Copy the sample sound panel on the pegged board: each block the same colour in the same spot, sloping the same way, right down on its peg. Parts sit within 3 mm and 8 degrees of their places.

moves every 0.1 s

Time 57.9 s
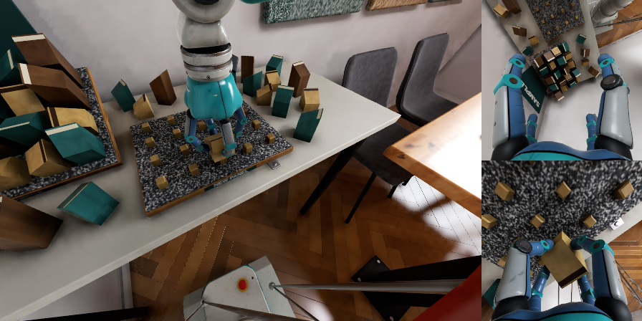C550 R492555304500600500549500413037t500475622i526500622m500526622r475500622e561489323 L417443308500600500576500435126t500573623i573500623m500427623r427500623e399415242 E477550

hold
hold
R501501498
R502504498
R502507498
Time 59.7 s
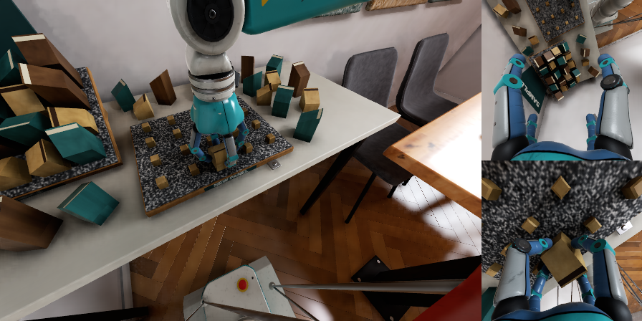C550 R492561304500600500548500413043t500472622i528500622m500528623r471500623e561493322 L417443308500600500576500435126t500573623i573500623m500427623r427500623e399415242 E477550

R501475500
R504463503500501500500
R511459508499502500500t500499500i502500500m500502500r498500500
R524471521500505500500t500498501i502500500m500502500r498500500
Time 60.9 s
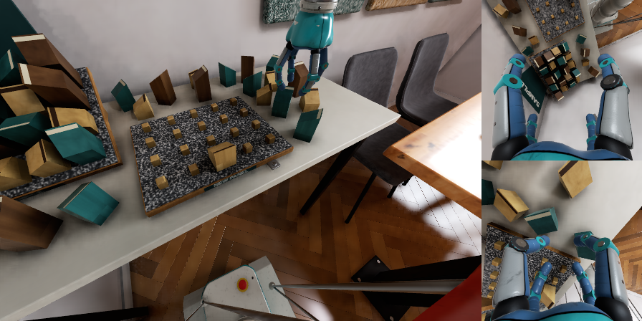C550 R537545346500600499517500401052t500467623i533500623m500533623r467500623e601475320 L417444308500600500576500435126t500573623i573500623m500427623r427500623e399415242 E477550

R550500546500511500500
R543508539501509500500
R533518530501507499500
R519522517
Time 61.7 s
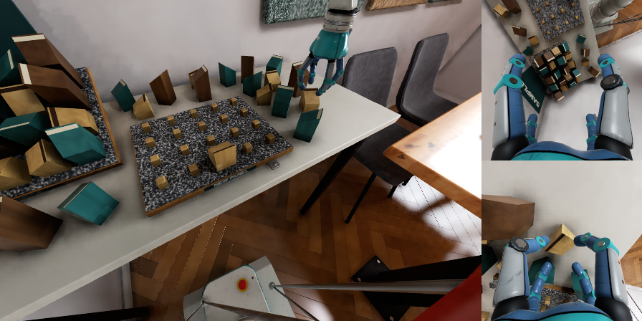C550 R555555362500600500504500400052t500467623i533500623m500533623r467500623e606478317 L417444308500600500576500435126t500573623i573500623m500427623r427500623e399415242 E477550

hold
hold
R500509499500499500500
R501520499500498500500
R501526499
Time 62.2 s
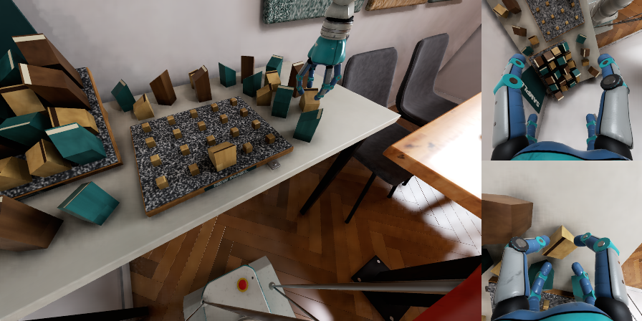C550 R555560362500600500505500400052t500467623i533500623m500533623r467500623e605481317 L417444308500600500576500435126t500573623i573500623m500427623r427500623e399415242 E477550

R500524499
R500515499
hold
hold
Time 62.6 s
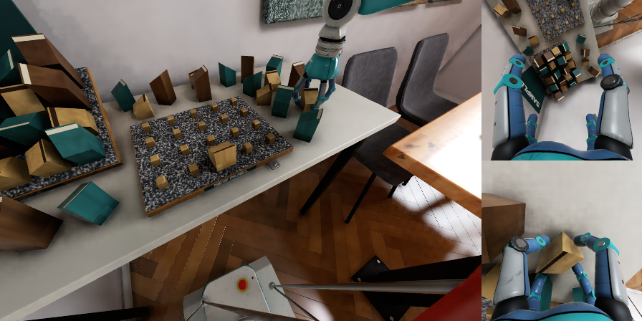C550 R555567362500600500506500400052t500467623i533500623m500533623r467500623e603484317 L417444308500600500576500435126t500573623i573500623m500427623r427500623e399415242 E477550

hold
R500499499t500505500i496500500m500496500r506500499
R500500499
Rm500496500r505500500
Rt500504500i496500500m500496500r504500500
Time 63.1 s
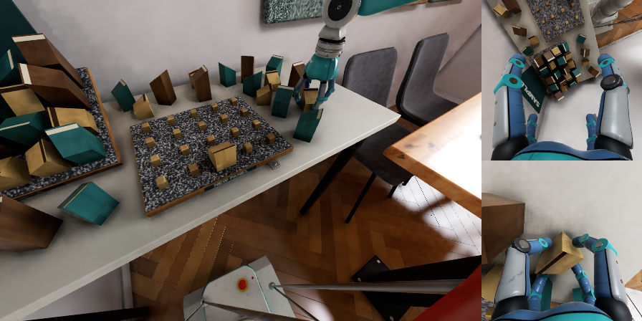C550 R555567362500600500505500400045t500471623i530500623m500529623r472500623e603485317 L417444308500600500576500435126t500573623i573500623m500427623r427500623e399415242 E477550

Rt500504500i496500500m500496500r503500500
Rm500496500r503500500
Rt500505498i492500497m500492497r509500497
R500496499t500516493i477500490m500477490r524500489
R501486499t500525487i466500480m500466480r535500479
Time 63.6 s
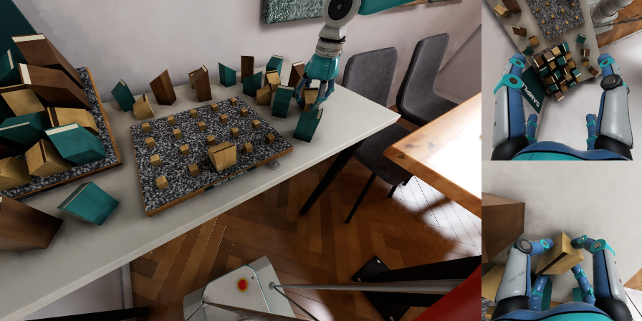C550 R555567362500600500505500400039t500474623i527500622m500526622r475500623e603484317 L417444308500600500576500435126t500573623i573500623m500427623r427500623e399415242 E477550

R500474499500499500500t500523488i468500482m500468482r532500481
R496459497501494500500t500521489i470500484m500470484r530500483
R491449493501488500500t500520490i471500485m500471485r529500484
R484452487500478500500i472500485m500472485
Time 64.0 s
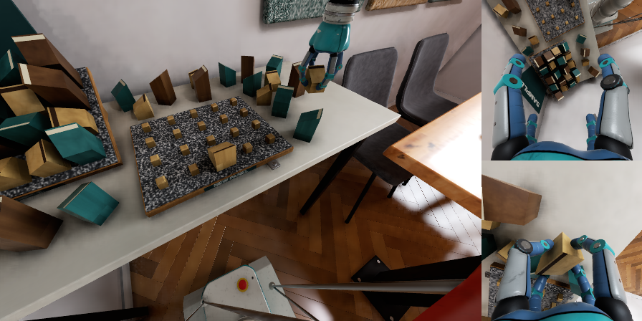C550 R552549360500600501518501402038t500475622i526500622m500526622r475500622e607476317 L417444308500600500576500435126t500573623i573500623m500427623r427500623e399415242 E477550

R477464482499468499500
R472480480500463499500i472500486r528500485
R471493480500461500500
R471498479500460500500e486499507
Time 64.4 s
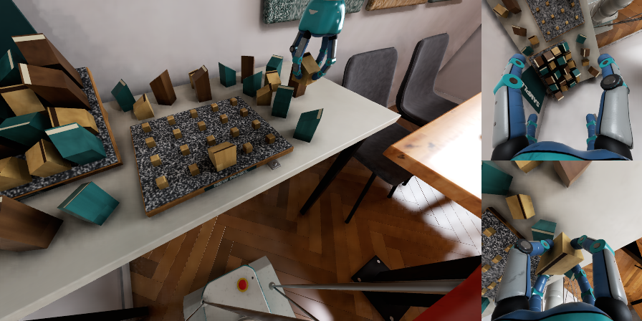C550 R540542352500600500567500426038t500475622i526500622m500526622r475500622e604473319 L417444308500600500576500435126t500573623i573500623m500427623r427500623e399415242 E477550

R471498479500460500500
R471497479500460500500
R471498479500460499500
R471498479500461499500
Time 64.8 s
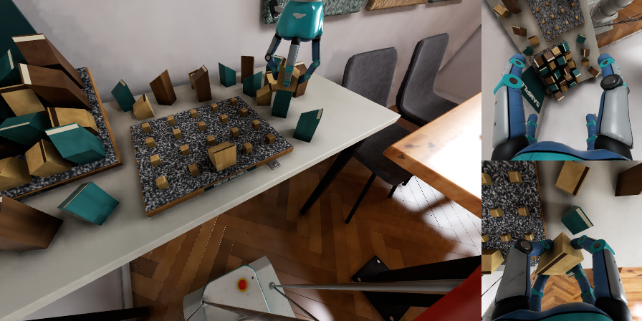C550 R528542343500600500597500477038t500475622i526500622m500526622r475500622e596473322 L417444308500600500576500435126t500573623i573500623m500427623r427500623e399415242 E477550

R471499479500461500500
R471500480500461500500
R473504481500462500500
R478516483500468500500
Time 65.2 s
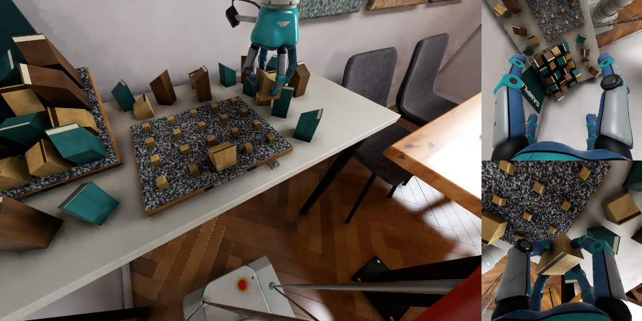C550 R516544335500600500595500532038t500475622i526500622m500526622r475500622e587475325 L417444308500600500576500435126t500573623i573500623m500427623r427500623e399415242 E477550

R483527487500476500500
R490528493500486500500
R496521497
R500511499500499500500
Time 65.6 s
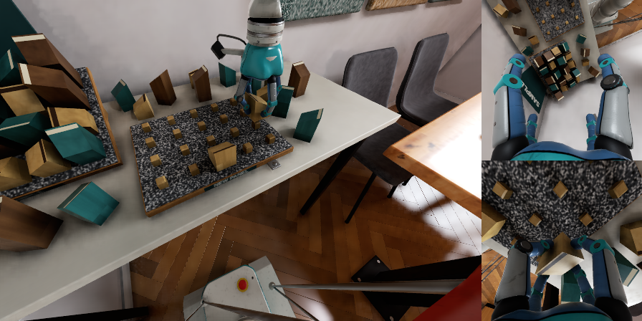C550 R512555332500600500587500548038t500475622i526500622m500526622r475500622e581481325 L417444308500600500576500435126t500573623i573500623m500427623r427500623e399415242 E477550

R501504499
hold
R500499499
hold
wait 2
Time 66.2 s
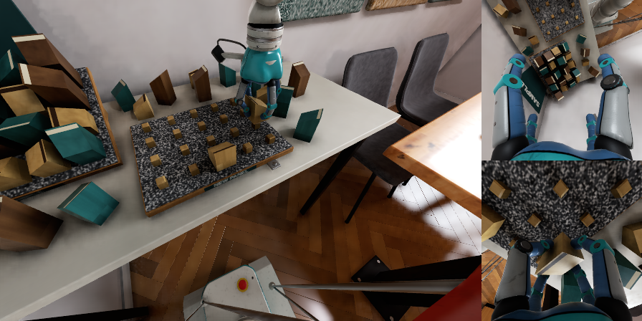C550 R512555332500600500587500549038t500475622i526500622m500526622r475500622e581482324 L417444308500600500576500435126t500573623i573500623m500427623r427500623e399415242 E477550

R500503499500499500500
R500509498
R500510498
R500508499
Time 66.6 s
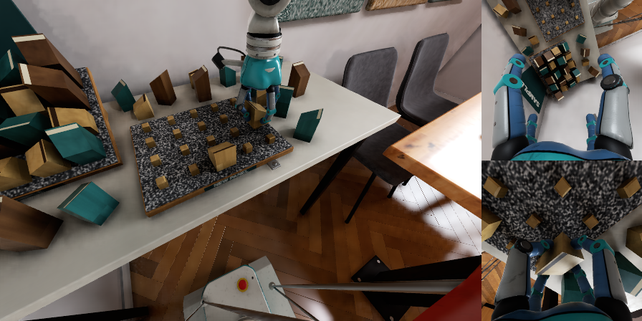C550 R512559332500600500587500549038t500475622i526500622m500526622r475500622e580484324 L417444308500600500576500435126t500573623i573500623m500427623r427500623e399415242 E477550

R500509499
R501510499
R501508499
R500505499
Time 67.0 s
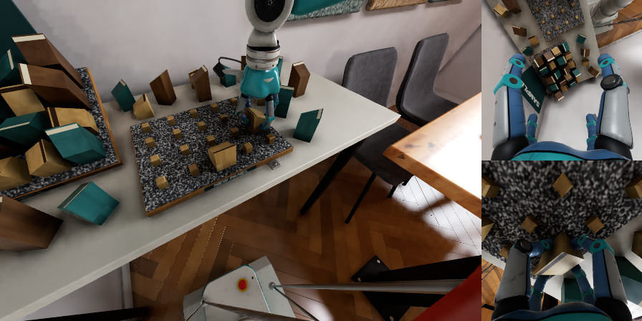C550 R512563332500600500587500549038t500475622i526500622m500526622r475500622e580486324 L417444308500600500576500435126t500573623i573500623m500427623r427500623e399415242 E477550

hold
hold
hold
Rt500515493i478500490m500477489r522500489 L508499501
